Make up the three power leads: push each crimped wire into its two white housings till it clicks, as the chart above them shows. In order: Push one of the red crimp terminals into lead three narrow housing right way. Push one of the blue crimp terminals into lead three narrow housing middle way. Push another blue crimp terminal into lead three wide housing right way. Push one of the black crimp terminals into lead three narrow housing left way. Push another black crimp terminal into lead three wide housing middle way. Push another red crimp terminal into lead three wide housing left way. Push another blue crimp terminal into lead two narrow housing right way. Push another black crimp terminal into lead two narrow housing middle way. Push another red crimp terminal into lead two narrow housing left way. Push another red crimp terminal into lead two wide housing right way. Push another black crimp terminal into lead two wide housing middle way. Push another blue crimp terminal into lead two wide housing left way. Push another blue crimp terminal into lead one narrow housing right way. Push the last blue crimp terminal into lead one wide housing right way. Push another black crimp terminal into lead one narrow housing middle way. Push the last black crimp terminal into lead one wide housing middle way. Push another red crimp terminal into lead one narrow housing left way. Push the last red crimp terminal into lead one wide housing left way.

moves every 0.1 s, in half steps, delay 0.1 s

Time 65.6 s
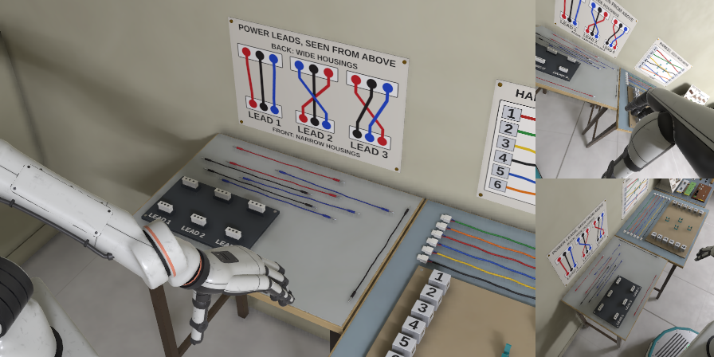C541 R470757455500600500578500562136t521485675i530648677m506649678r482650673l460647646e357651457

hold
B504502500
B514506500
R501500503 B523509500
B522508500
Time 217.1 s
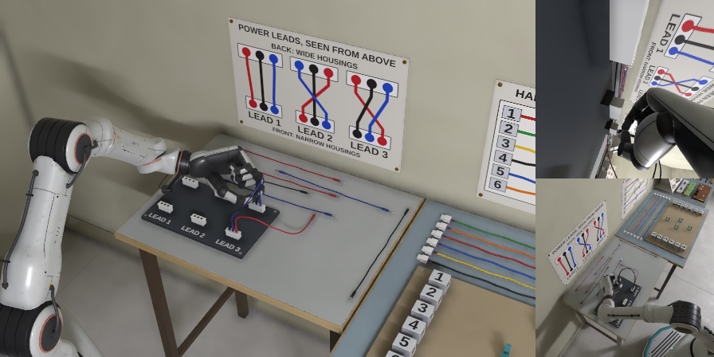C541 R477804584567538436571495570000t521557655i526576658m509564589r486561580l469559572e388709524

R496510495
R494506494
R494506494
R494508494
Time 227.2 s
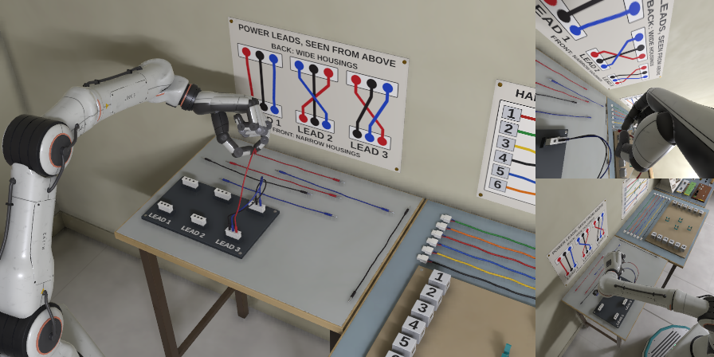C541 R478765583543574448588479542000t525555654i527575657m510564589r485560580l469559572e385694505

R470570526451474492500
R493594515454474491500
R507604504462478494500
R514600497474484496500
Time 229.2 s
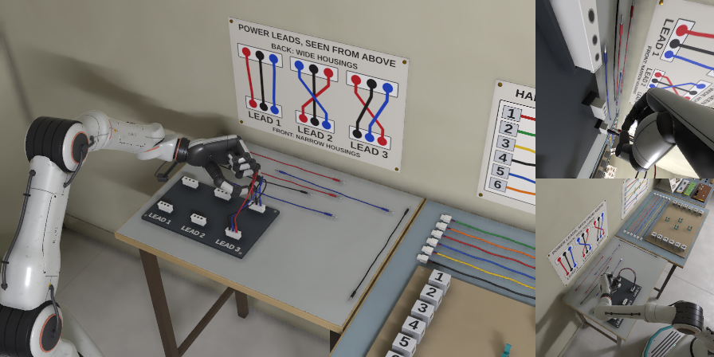C541 R476798586565538434571501571000t525555654i526575657m510564589r486561579l469559572e387708523

R498504492
R499504497
R501504498
R499502497
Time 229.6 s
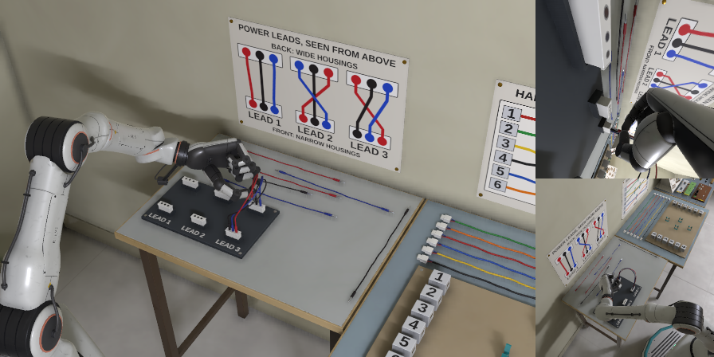C541 R476800585565538435571501571000t525555654i526575657m510564589r486561579l469559572e387708523

R499502497
R499504497
hold
R499502497
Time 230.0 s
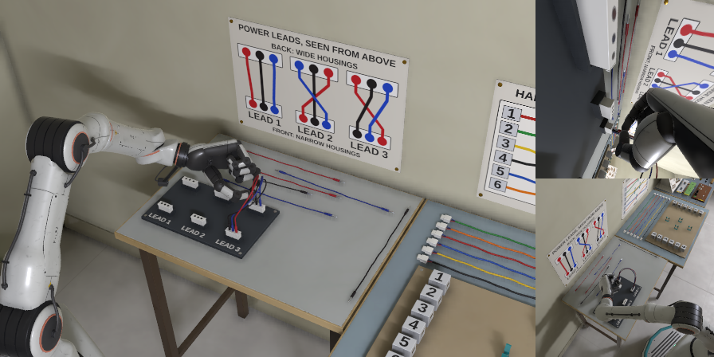C541 R476801585565538435571501571000t525555654i526575657m510564589r486561579l469559572e387708523

R499504497
R499498497t501505498i501495498
Rt501505497
hold
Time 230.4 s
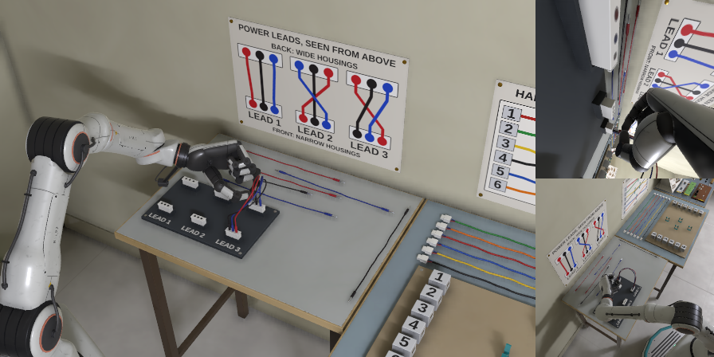C541 R476801585565539434571501571000t525555654i526575657m510564589r486561579l469559572e387708523

Ri501495497
Rt501506497
hold
R502498497t501504498i500497498m500500499
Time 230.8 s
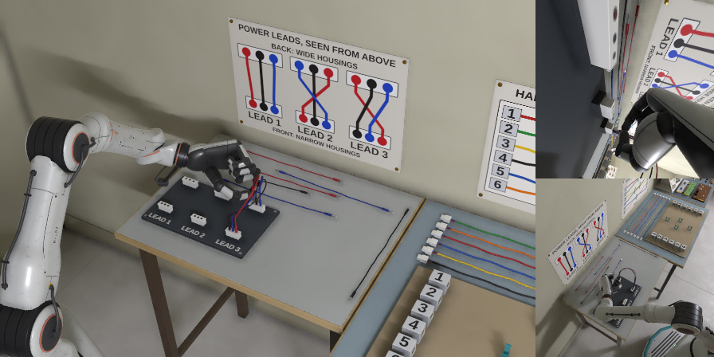C541 R476801585565539435571501571000t525555654i527575657m510564589r486561579l469559572e387708523

hold
R504498498
R504498498m500500501
R505500496
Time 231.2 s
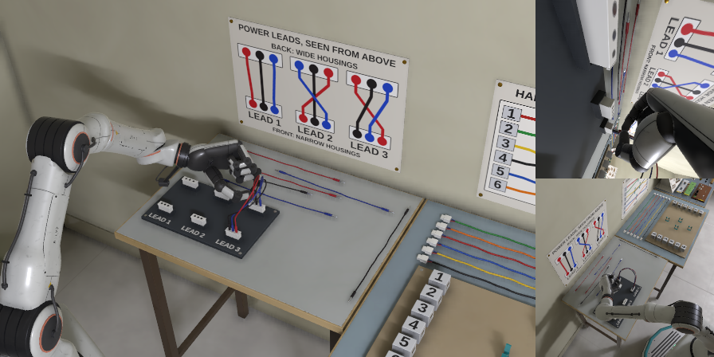C541 R476801585565538434571501571000t525555654i526575657m510564588r486561579l469559572e387708523

R505500496
hold
hold
hold
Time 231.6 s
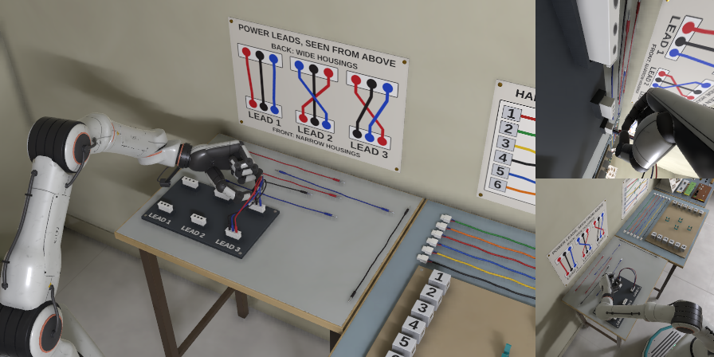C541 R477801585565539434571501571000t525555654i526575657m510564589r486561579l469559572e388708523

R498500499
R496500500
R493498500i501496498
R491498499t502506497i501495498
Rt501505497i501496498m500500499
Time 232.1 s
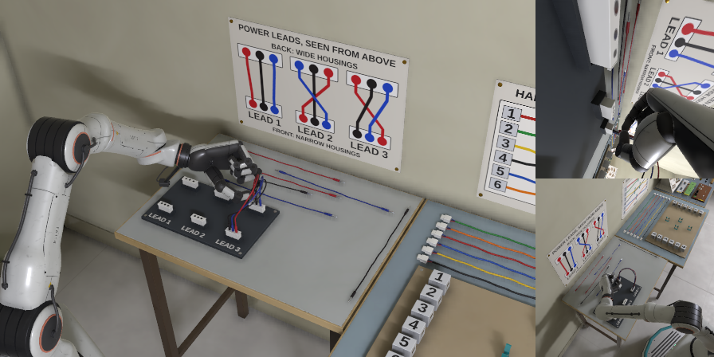C541 R476801585565539435571501571000t525555654i526575657m510564589r486561579l469559572e387708524

R498498499t501504498
Ri500497498
hold
Rm500500501
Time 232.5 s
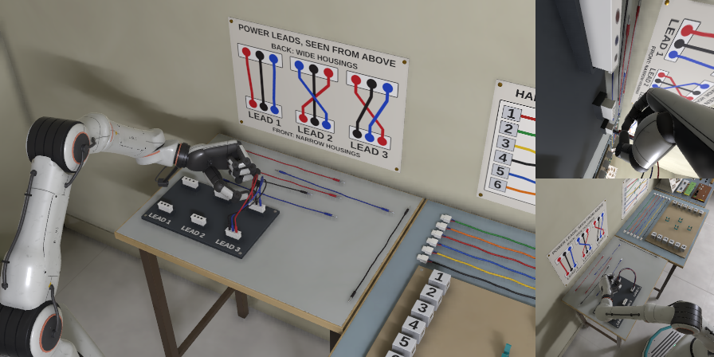C541 R476801585565538435571501571000t525555654i527575657m510564589r486561579l469559572e387709524

hold
hold
hold
R502500497
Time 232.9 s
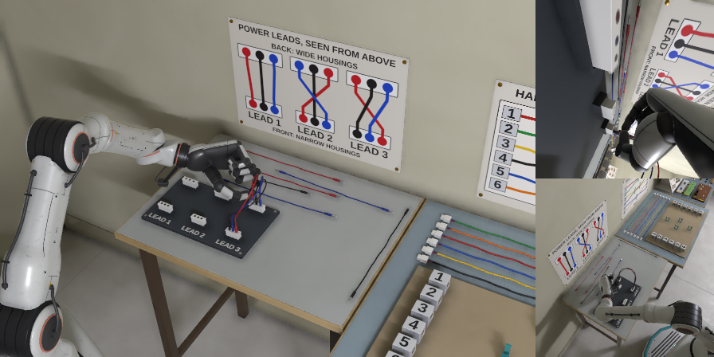C541 R476801585565538434571501571000t525555654i526575657m510564589r486561579l469559572e387709524

hold
R501500498
R497500501
R496500500
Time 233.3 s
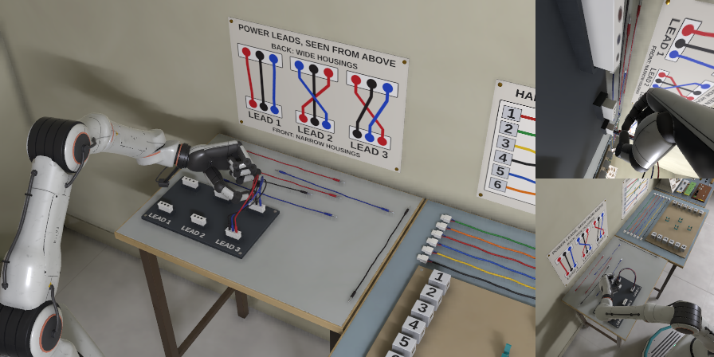C541 R476802585565538434571501571000t525555654i526575657m510564589r486561579l469559572e387709524

R495500497
R499500495
R501500494
R503500495
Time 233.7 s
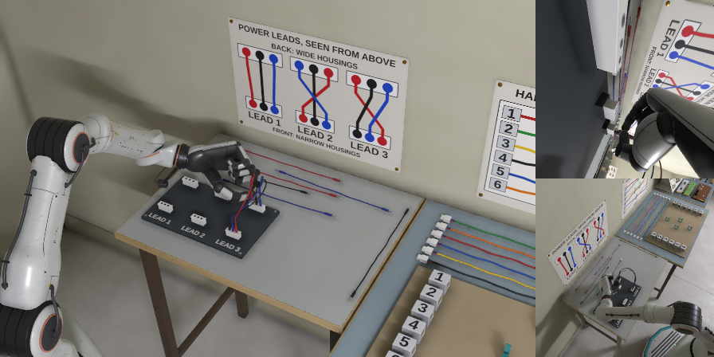C541 R475802585565539435571501571000t525555654i526575657m510564589r486561579l469559572e387709524

R504498498
R500498500
R498500499
hold
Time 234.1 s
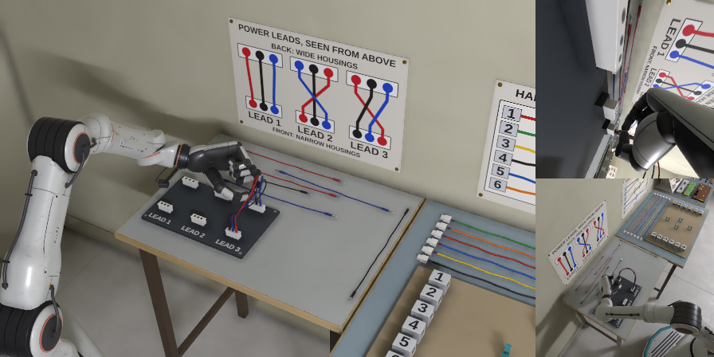C541 R476802585565539434571501571000t525555654i526575657m510564589r486561579l469559572e387709524

Rt501505498
hold
Rt501505497i501496498
Rt501506497i501494498
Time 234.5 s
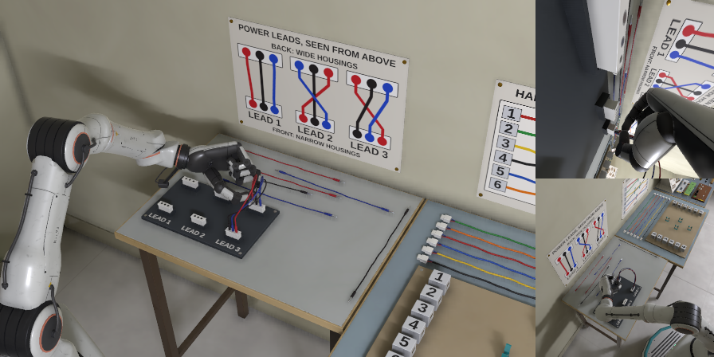C541 R476802585565539435571501571000t525555654i526575657m510564589r486561579l469559572e387709524

R498498499t501507496i501494497
Rt502511495i502490495r500500501
R499500497t503517491i503484491m499499501l501500501
Rt502513493i502488493m499500500r500501500
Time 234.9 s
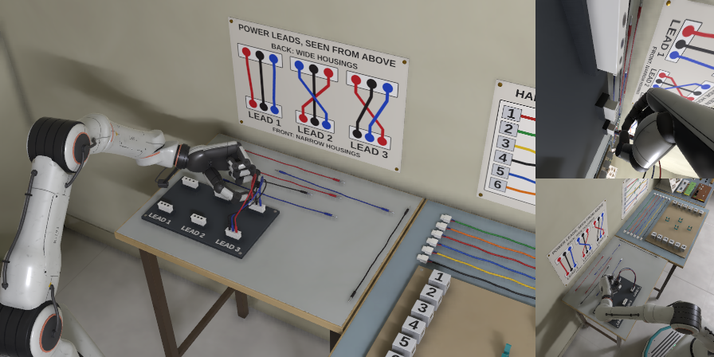C541 R475802585565539435571501571000t525555654i527575657m510564589r486561580l469559572e387709524

Rt502514492i502487492l500500499
Rt503516491i503485491m500500499l500500499
R498500499t503514492i503487492r500500499
Rt503516491i503485491
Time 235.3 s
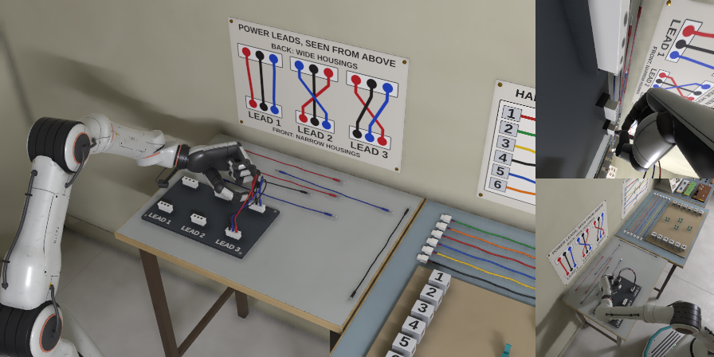C541 R475802585565539435571501571000t525555655i526575657m509564589r486562580l469559572e387709524

Rt503518489i503483489
Rt503520488i502480487
R497500498t504522486i503478485
hold
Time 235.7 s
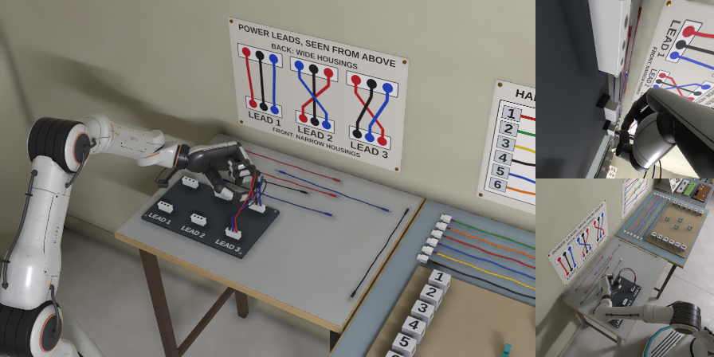C541 R475803586565539435571501571000t524556654i527575657m509564589r486561579l469559572e387709524

R499498497t504518489i503482489m500501499
Rt504514492i503486492m500501498r499501498l500501499
Rt503512493i502488493
Rt503515492i501485491m501500500r500500499
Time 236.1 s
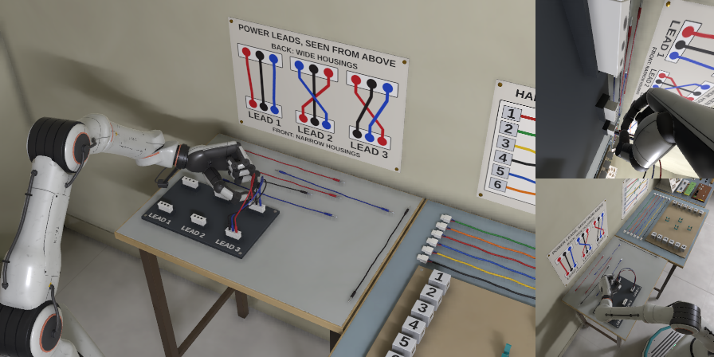C541 R475802586565538435571501571000t525556654i529575658m509565587r485562578l468560571e387709524

R498502496t503517490i501483489m500500501l501500501
R499500497t504516491i502484490
Rt504512493i502488493l501500500
Ri502489493
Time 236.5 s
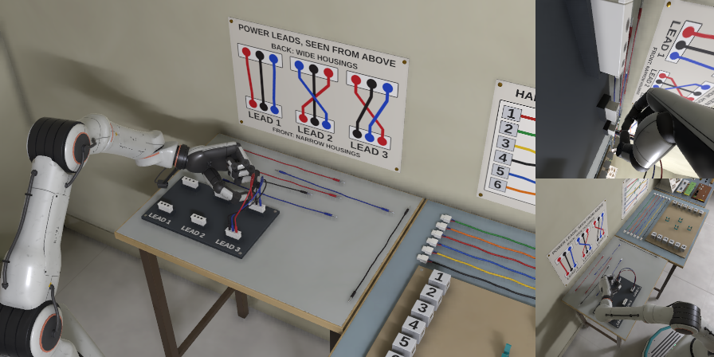C541 R475803586565538435571501571000t524556654i527575658m509565588r486562578l468560571e387709524

Rt504513492i502487491l501500500
Rt504511494i502489494
Rt504514492i503487492r499500500
Rt504517490i503484490m500499501r499500501
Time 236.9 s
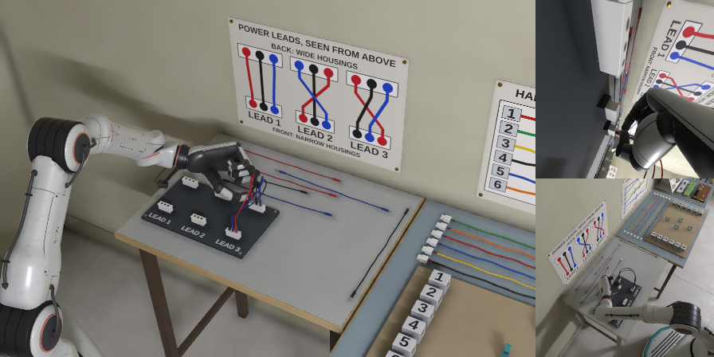C541 R475803586565538435571501571000t524555654i526575657m509565588r486562578l469560571e387709525

R499500497t504519489i503482488
Rt504521488i502479486l501499501
Rt505522487i503478485
R499500497
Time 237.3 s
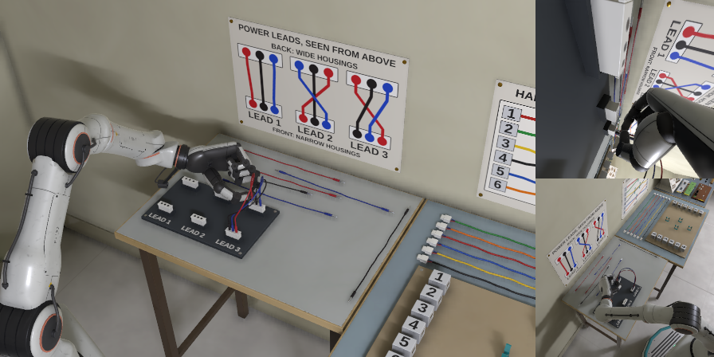C541 R475803586565539435571501571000t524556654i527575657m509564589r485561579l469560572e387709525

Rt505520488i504481487
Rt505517490i503484490m500500499r500500499
Rt505519489i504482488
Rt505521487i504479486
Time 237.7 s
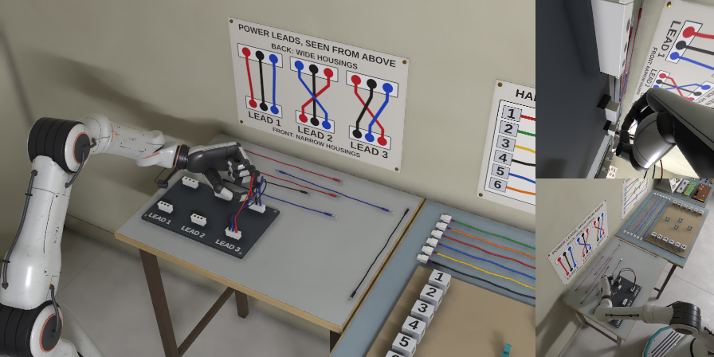C541 R475803586565538435571501571000t525556654i528575657m509564588r485561579l469559572e387709525

Rt505522486i503478485m500500501
R499502497501502498500
R499502497i505479485
R499504495502500497500
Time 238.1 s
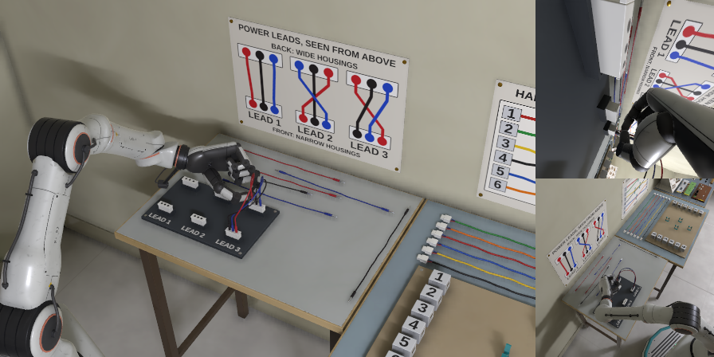C541 R475803586565538434571500570000t524556654i527575657m509564589r485561579l469559572e387710525

R499506495
R500506496502500497500
R503506495502500497500
R502504497502500497500
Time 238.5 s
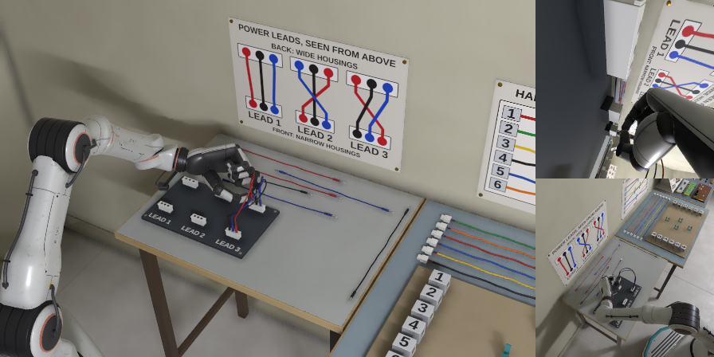C541 R475804585566538435571497570000t524556654i526575657m509564589r485561579l469559572e387710525

R502504497
R500504496
R500506493
R500506493
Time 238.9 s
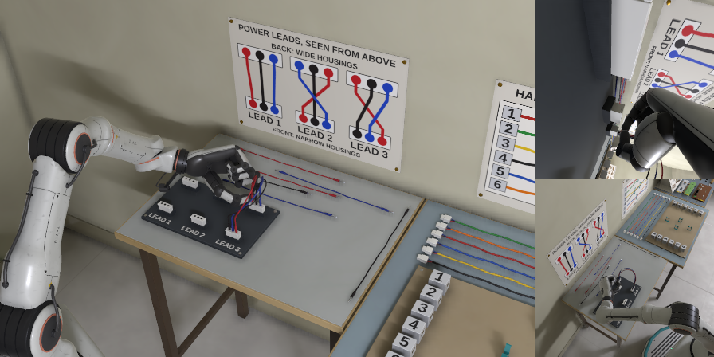C541 R475804585566538435571496570000t524556654i526575657m509564589r485561579l469559572e387710526

R498508492
R499508495
R500510496
R502510497
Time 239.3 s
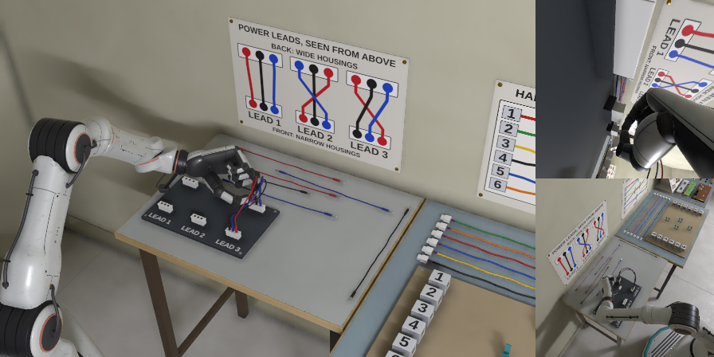C541 R475805585566538435571495570000t524556654i526575657m509564589r485561579l469559572e387710526

R502510497
R500510496
R499506495
R497506493
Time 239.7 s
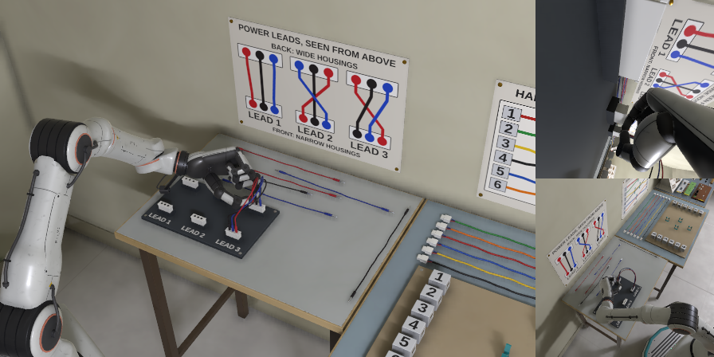C541 R475806585566538435571496570000t524556654i526575657m509564589r485561579l469559572e387711526

hold
R499508495
hold
R500508496
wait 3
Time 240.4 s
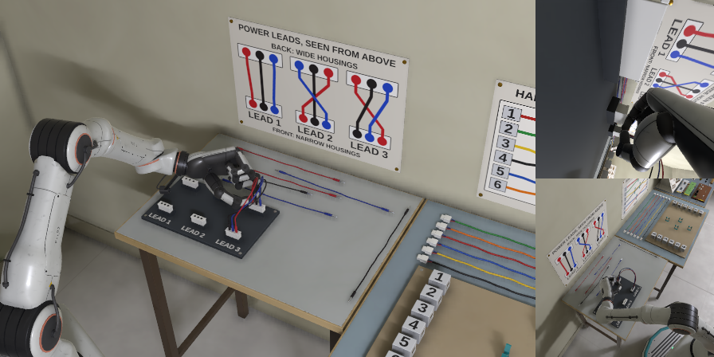C541 R475806585566538435571495570000t524556654i526575657m509564589r485561579l469559572e387711526

hold
Rt505516491i503485491
R499506495t502505498i501495498
Rt500499500i500501500l500500501
R500504496t499498500l500500501
Rt500497500i500502500l501500500
R500500496t500497500i500503500l501500500
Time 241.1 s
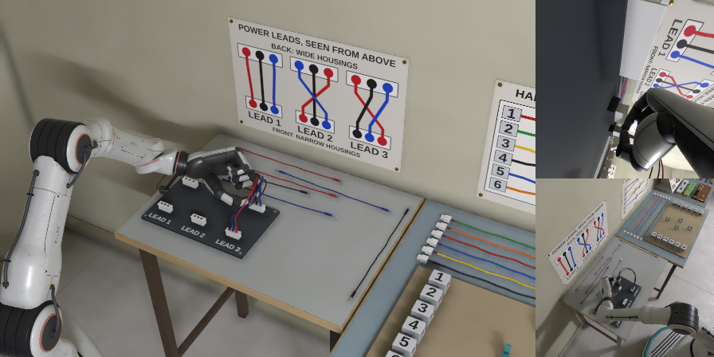C541 R475806585566538435571496570000t524554654i527576657m509564589r485561579l468559573e387711526

R500500496t500494500i498509500m500500503r500499502l501499502
Rt500493501i498512500m500499508r500498506l501497504
R500496500t500496500i498511500m500500507r501495507l501497508
R494490506i500503500m500501506r500498508l501499505
